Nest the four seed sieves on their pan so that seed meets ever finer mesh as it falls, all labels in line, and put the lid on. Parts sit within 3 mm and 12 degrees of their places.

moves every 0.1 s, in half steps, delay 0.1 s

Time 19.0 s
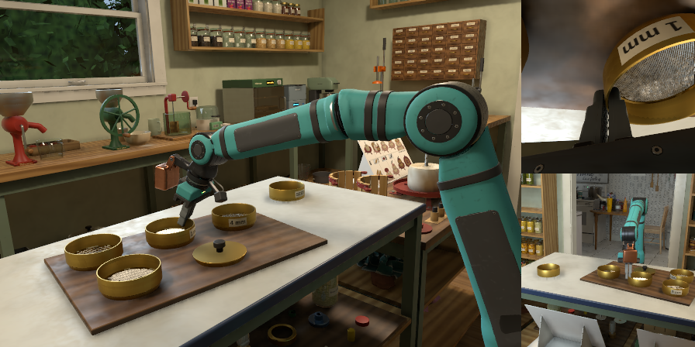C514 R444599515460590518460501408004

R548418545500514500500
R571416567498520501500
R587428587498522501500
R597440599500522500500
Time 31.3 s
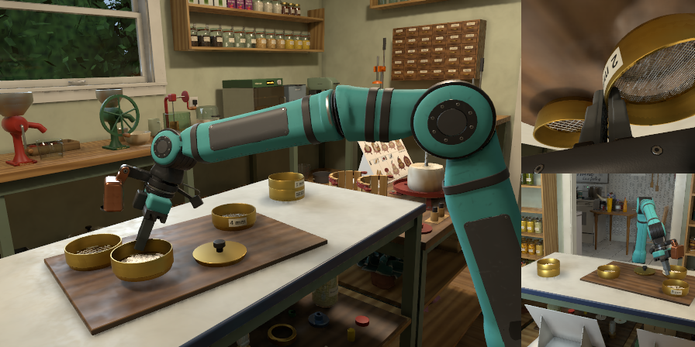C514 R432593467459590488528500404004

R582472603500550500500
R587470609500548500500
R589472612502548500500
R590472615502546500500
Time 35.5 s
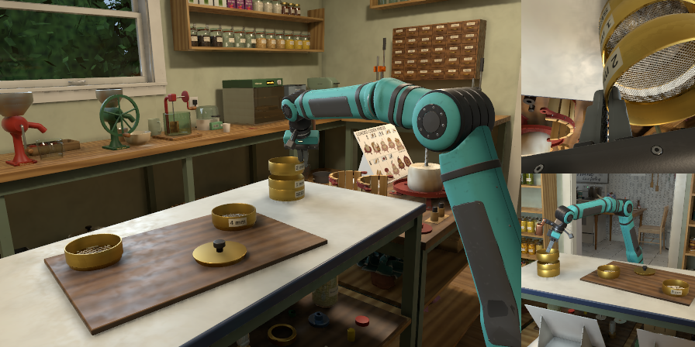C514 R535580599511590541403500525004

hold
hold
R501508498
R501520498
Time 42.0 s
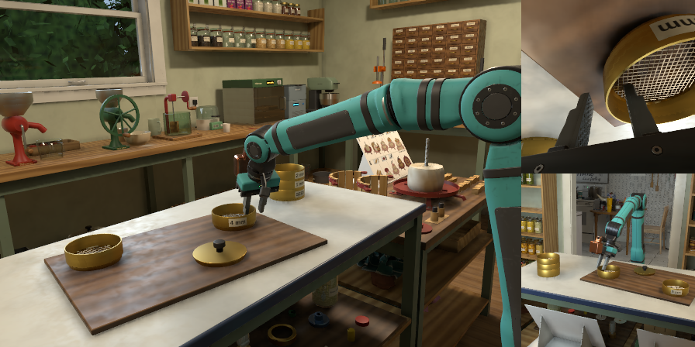C514 R492599534483591539408500460036

R500498500500500500464
hold
hold
hold
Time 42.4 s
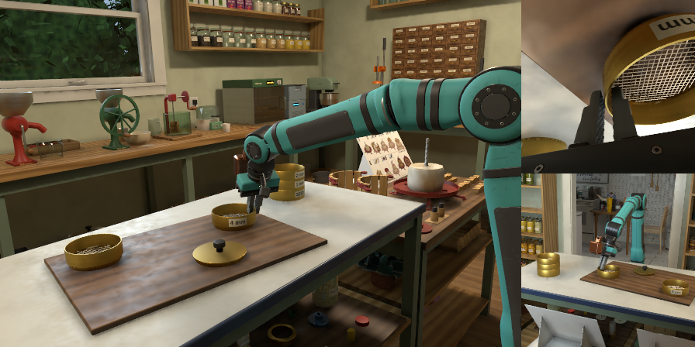C514 R492599534483591539408500460004

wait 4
R508470512500494500500
R513442530500488500500
R526418560500482500500
R538412584501478503500
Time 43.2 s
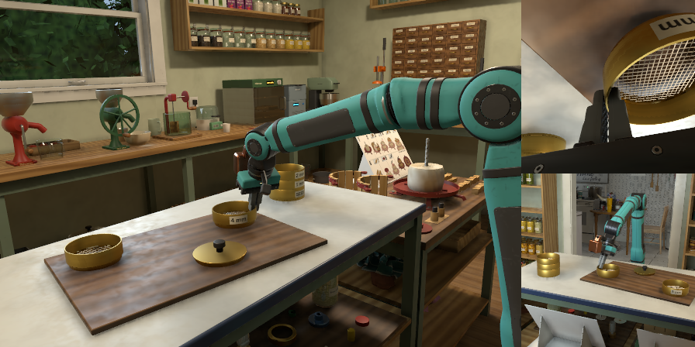C514 R493594537482591538410501456004

R548420605501476503500
R554428614501476503500
R557438620502478501500
R559444622500480500500
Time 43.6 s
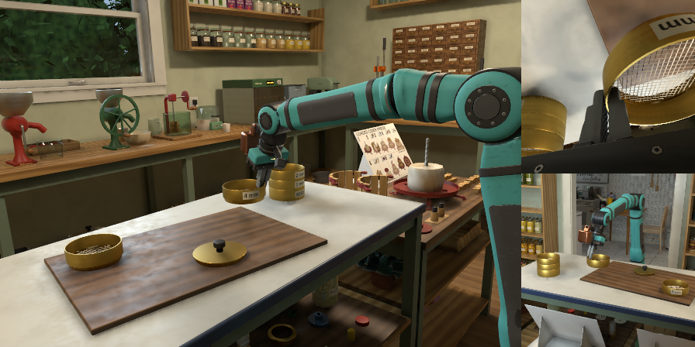C514 R500582554476591535417500444004

R560450624500480500500
R562454625500480500500
R561458626502480501500
R560464628502480501500
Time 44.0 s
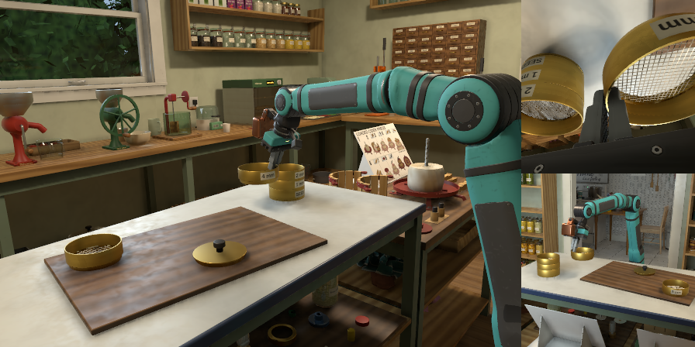C514 R510574574472591532424500435004

R560468628501480501500
R561474628503478500500
R558482629503476500500
R554492625501472501500
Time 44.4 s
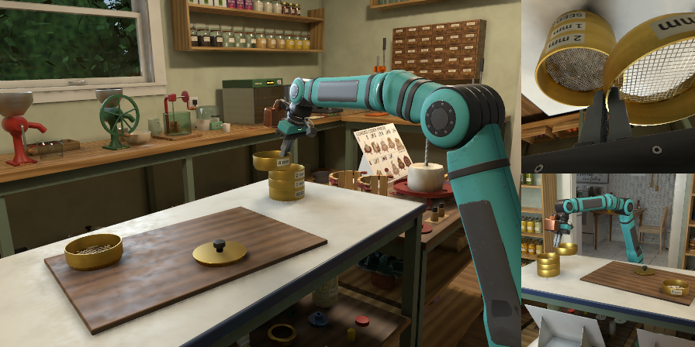C514 R520570596468590529433500426004

R544508605500474500500
R532518577500478500500
R517516542500486500500
R507506517
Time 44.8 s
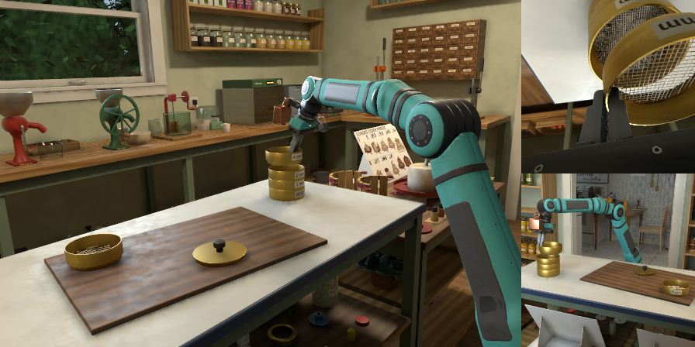C514 R527571613465590524444500417004

hold
hold
hold
hold
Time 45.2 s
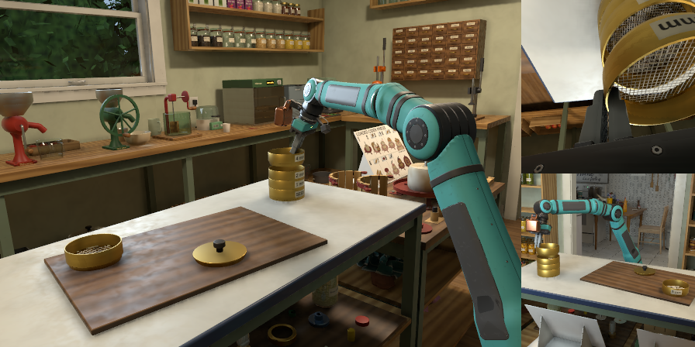C514 R527572614464590523445500416004

R499508496
R499520496
R499528496
R501526497
R501520497
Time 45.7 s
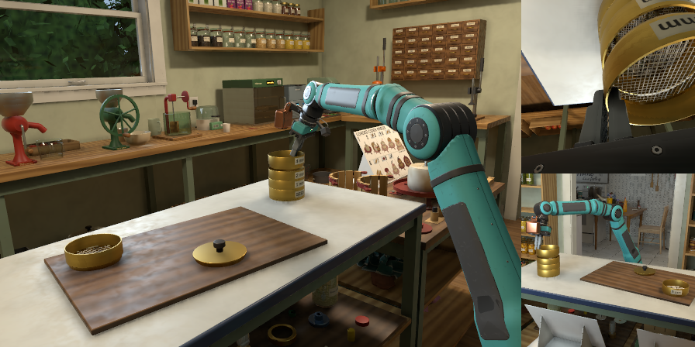C514 R527576614464590523445500416004

R501516497
hold
hold
hold
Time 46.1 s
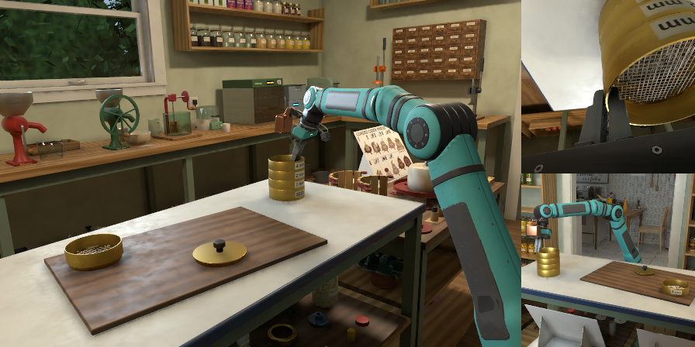C514 R527579614464591523445500416004

R501498497502500499532
hold
hold
hold
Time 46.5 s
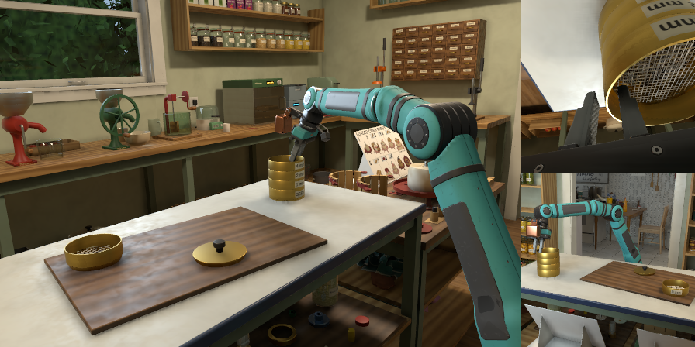C514 R527579614465591523445500416036

hold
hold
R497472495501498502500
R492448491501496502500
R476434475501486502500
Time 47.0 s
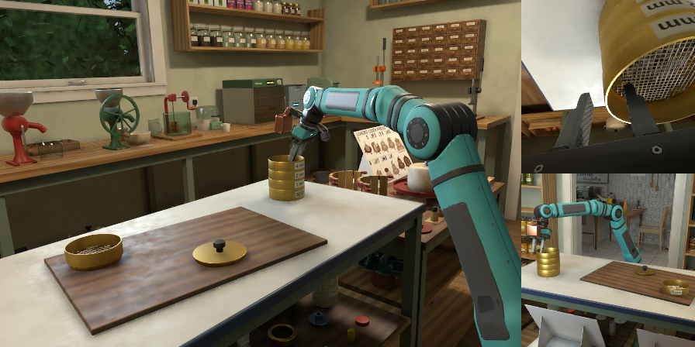C514 R527576614464590523446500416036

R454440454500476500500
R426456430500466500500
R406470411500460500500
R395482398500460500500
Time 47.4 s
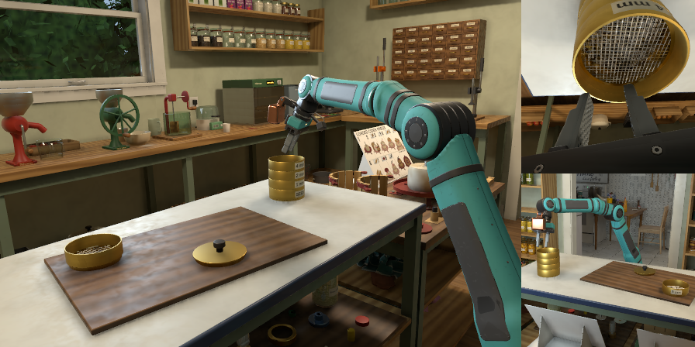C514 R517568605461590517460500408036

R390488393501462502500
R390494391499466503500
R390500392499468502500
R389504394498470500500
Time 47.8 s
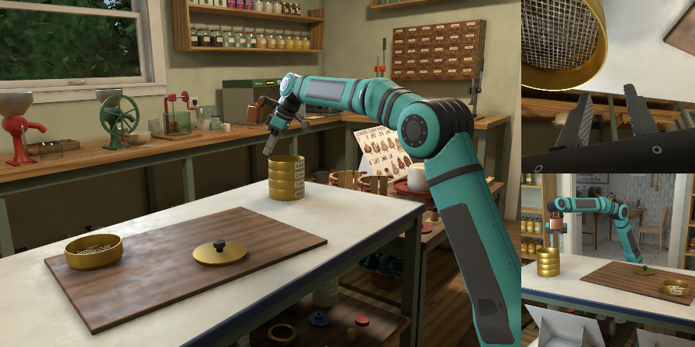C514 R499567588458590509480501402036

R388506394500472500500
R390506394500472500500
R390508394500474502500
R391510395500474502500
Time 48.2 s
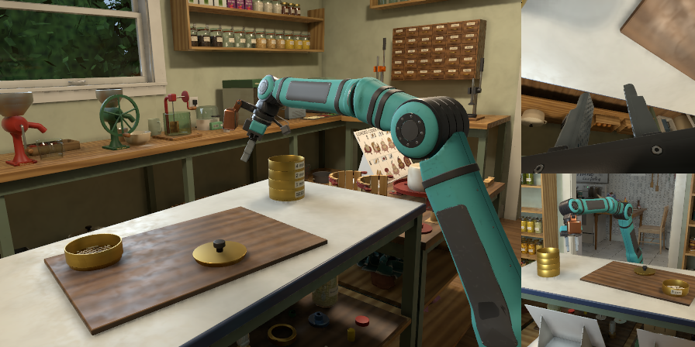C514 R481569571457590503496501400036

R391512395498476502500
R391514395498476502500
R391514395498476502500
R392516395500476502500
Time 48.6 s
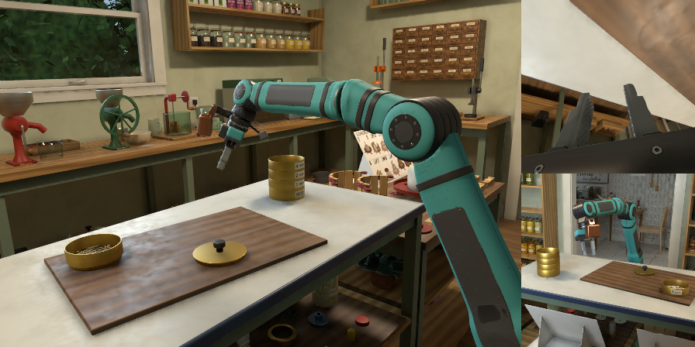C514 R463571554456590496509500400036

R393516396500474500500
R393516395500474500500
R394516395500474502500
R393518396500476502500
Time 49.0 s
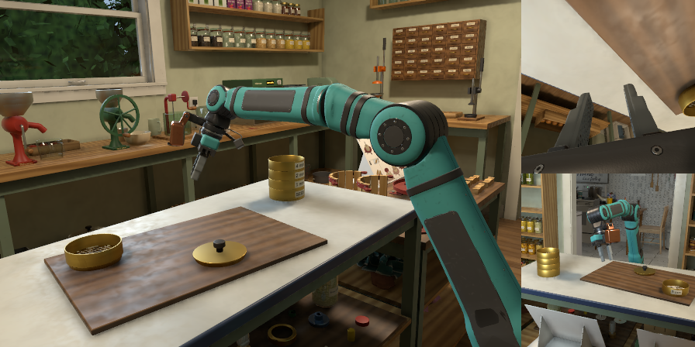C514 R445575537457590490524501403036

R394518396500476502500
R394520397498474501500
R394520397497472501500
R395522397499472502500
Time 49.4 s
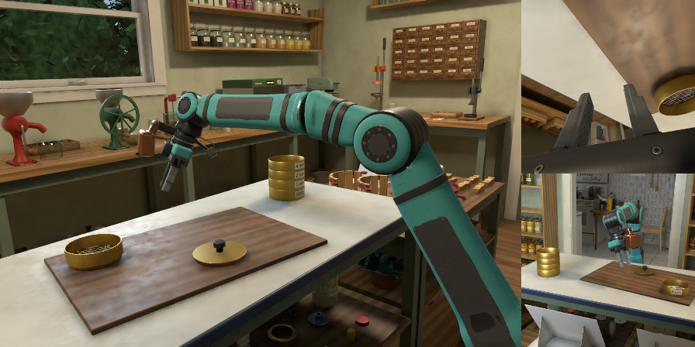C514 R427578521459590484538500407036

R395522397499472502500
R396522396499470502500
R397524397499466502500
R399526398499462502500
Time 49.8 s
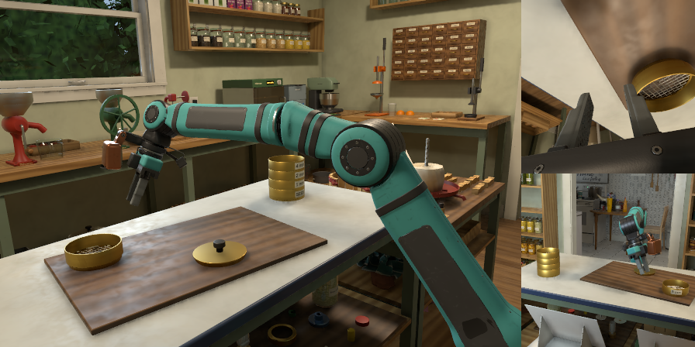C514 R409582504462590477553501415036

R403526402499460502500
R418526416497462500500
R438524433497468500500
R464514460499478501500
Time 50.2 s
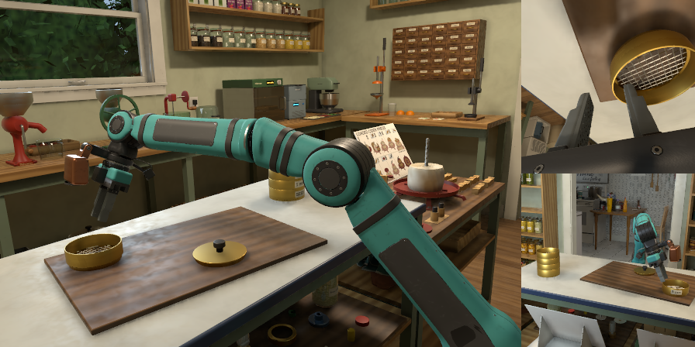C514 R395587489468590469570500428036

R484504479
hold
hold
hold
hold
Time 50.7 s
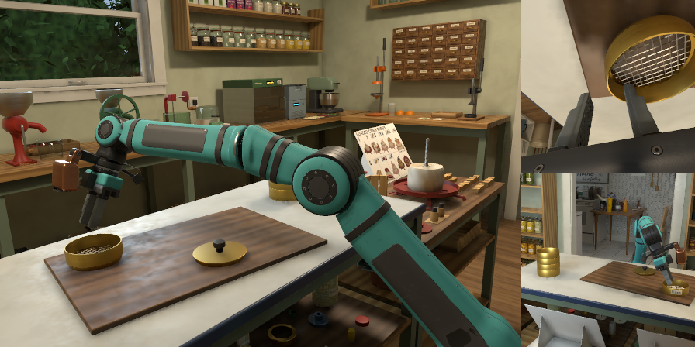C514 R392588487469589467573500432036

hold
R504496502
hold
hold
R504496502
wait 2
